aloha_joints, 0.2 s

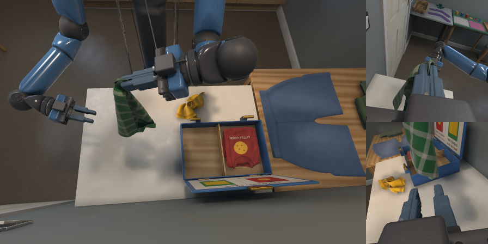R joints 30 11 78 75 -106 -95, 497 -217 272, 22 95 -24, 97 -22 -1, 22. L joints -2 34 108 75 -103 -35, 544 -13 590, 2 -94 -34, -100 -5 7, 2. Torso joints 832. Base. Camera 751 64 947, -31 9 -95, 6 100 7
[-0.040, 0.602, 1.880, 1.309, -1.804, -0.604, 0.02, 0.522, 0.198, 1.359, 1.312, -1.855, -1.652, 0.23, 0.832, 0.000, 0.000, 0.000]

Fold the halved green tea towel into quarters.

[-0.042, 0.571, 1.933, 1.252, -1.754, -0.561, 0.00, 0.521, 0.195, 1.362, 1.312, -1.850, -1.651, 0.23, 0.832, 0.000, 0.000, 0.000]
